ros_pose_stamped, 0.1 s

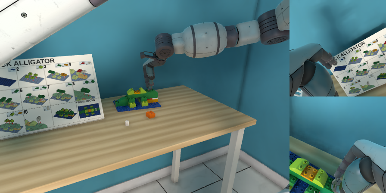R 744 -137 837, 3 0 -100, 97 -25 3, 0, tips 21 44 153, 24 73 154, 9 55 79. L 637 451 1132, 0 0 -100, -100 0 0, 119, tips 21 14 152, 30 -130 154, 6 -130 154. Base. Camera -151 461 1199, 78 -50 -37, -53 -85 1
right_pose: {position: {x: 0.7436, y: -0.1371, z: 0.8367}, orientation: {x: 0.792, y: 0.611, z: 0.010, w: 0.010}}
right_gripper: {position: 0.0000}
right_thumb: {thumb_x: 0.0214, thumb_y: 0.0441, thumb_z: 0.1527}
right_index: {index_x: 0.0241, index_y: 0.0730, index_z: 0.1543}
right_middle: {middle_x: 0.0089, middle_y: 0.0553, middle_z: 0.0787}
left_pose: {position: {x: 0.6366, y: 0.4507, z: 1.1320}, orientation: {x: 0.707, y: -0.707, z: 0.000, w: 0.000}}
left_gripper: {position: 0.1190}
left_thumb: {thumb_x: 0.0214, thumb_y: 0.0135, thumb_z: 0.1519}
left_index: {index_x: 0.0299, index_y: -0.1296, index_z: 0.1536}
left_middle: {middle_x: 0.0058, middle_y: -0.1301, middle_z: 0.1545}
base: {forward: 0.0000, left: 0.0000, turn_left: 0.000}

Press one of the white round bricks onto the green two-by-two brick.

right_pose: {position: {x: 0.7436, y: -0.1371, z: 0.8436}, orientation: {x: 0.792, y: 0.611, z: 0.009, w: 0.010}}
right_thumb: {thumb_x: 0.0255, thumb_y: 0.0641, thumb_z: 0.1456}
right_index: {index_x: 0.0274, index_y: 0.0540, index_z: 0.1468}
right_middle: {middle_x: 0.0089, middle_y: 0.0553, middle_z: 0.0786}
left_pose: {position: {x: 0.6367, y: 0.4507, z: 1.1328}, orientation: {x: 0.707, y: -0.707, z: 0.001, w: 0.000}}
base: {forward: 0.0001, left: -0.0001, turn_left: 0.000}
